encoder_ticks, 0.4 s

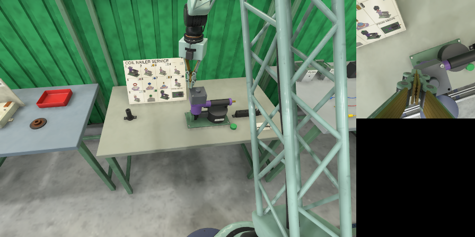R joints -2 37 97 0 47 -150, 818 28 267, -3 0 -100, -47 -88 1, 0. Torso joints 146. Camera 58 200 815, 67 -9 -73, -13 -99 0
2025,2475,3152,2048,2583,344,0,146

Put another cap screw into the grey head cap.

2028,2474,3158,2050,2577,340,0,146
